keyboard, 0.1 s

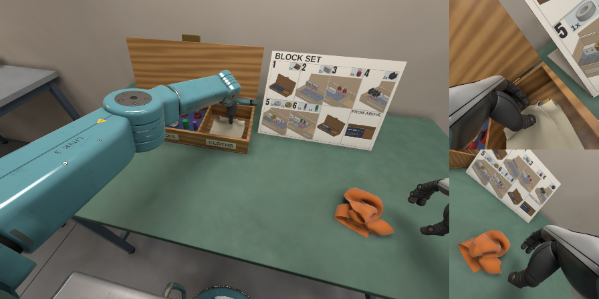R 430 378 152, 0 100 0, 38 0 93, 56, tips 15 11 124, 21 82 126, 4 82 125. L 26 451 581, 1 100 0, -4 0 -100, 23, tips 15 -28 124, 21 -66 125, 4 -66 125. Base. Head 12 48. Camera 492, 0 74 67, 100 0 0

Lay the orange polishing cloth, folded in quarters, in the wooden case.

L> r6 w1 x1
